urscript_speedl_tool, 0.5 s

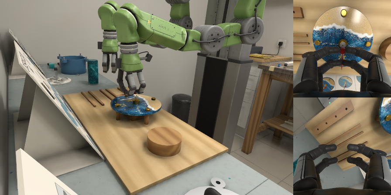R -153 213 883, 1 100 0, 6 0 -100, 23, tips 19 -19 130, 18 19 131, -18 20 131, -18 -19 131. L -42 238 673, 7 100 5, 55 0 -84, 10, tips 19 13 130, 18 -12 130, -18 -7 130, -18 7 130. Base. Camera 340, 2 35 94, 100 -6 0

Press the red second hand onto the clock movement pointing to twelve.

speedl(in_tool([0.000, 0.001, -0.001, 0.00, 0.00, 0.00]), a=5) # right
rq_move(208) # right
set_thumb([0.000, 0.000, 0.000]) # right
set_index([0.000, 0.000, 0.000]) # right
set_middle([0.000, 0.000, 0.000]) # right
set_ring([0.000, 0.000, 0.000]) # right
speedl(in_tool([0.015, 0.001, 0.009, -0.02, 0.01, -0.02]), a=5) # left
rq_move(255) # left
set_thumb([0.000, 0.000, 0.000]) # left
set_index([0.000, 0.000, 0.000]) # left
set_middle([0.000, 0.000, 0.000]) # left
set_ring([0.000, 0.000, 0.000]) # left
set_base([0.000, 0.000, 0.000])
